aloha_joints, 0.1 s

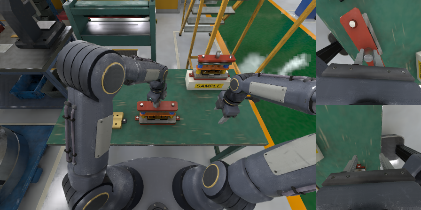R joints 26 11 17 118 -30 52 -81, 364 -300 202, 0 1 -100, -100 0 0, 67. L joints -45 46 -23 94 -2 51 87, 451 3 175, 0 0 -100, 85 -52 0, 27. Torso joints 585. Base. Head 0 56. Camera 44 -1 766, 56 0 -83, 0 -100 0
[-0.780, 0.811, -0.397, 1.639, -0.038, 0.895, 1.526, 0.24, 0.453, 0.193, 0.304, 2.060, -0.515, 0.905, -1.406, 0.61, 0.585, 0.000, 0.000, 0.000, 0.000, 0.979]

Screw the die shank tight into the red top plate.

[-0.694, 0.788, -0.270, 1.644, -0.156, 0.897, 1.113, 0.00, 0.453, 0.192, 0.304, 2.060, -0.515, 0.906, -1.406, 0.61, 0.585, 0.000, 0.000, 0.000, -0.001, 0.979]
